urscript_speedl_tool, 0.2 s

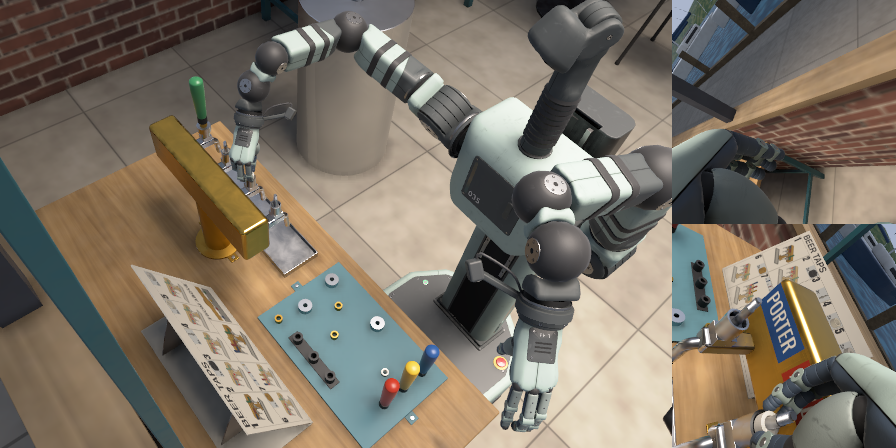R -134 982 834, 0 100 0, -25 0 -97, 14, tips 13 24 104, 20 52 106, 5 51 105, -8 35 50. L 270 695 247, -1 100 -1, 8 1 100, 81, tips 13 10 103, 18 -89 104, 3 -89 105, -11 -90 102. Base. Camera 1237, 5 81 58, 100 -7 0

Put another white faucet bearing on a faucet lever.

speedl(in_tool([-0.001, 0.001, -0.029, 0.00, 0.00, 0.00]), a=5) # right
rq_move(211) # right
set_thumb([-0.005, 0.015, -0.001]) # right
set_index([-0.005, -0.021, -0.005]) # right
set_middle([0.000, -0.006, 0.000]) # right
set_ring([0.000, -0.004, 0.026]) # right
speedl(in_tool([0.000, 0.000, 0.000, 0.00, 0.00, 0.00]), a=5) # left
rq_move(0) # left
set_thumb([0.000, 0.000, 0.000]) # left
set_index([0.000, 0.000, 0.000]) # left
set_middle([0.000, 0.000, 0.000]) # left
set_ring([0.000, 0.000, 0.000]) # left
set_base([0.000, 0.000, 0.00])
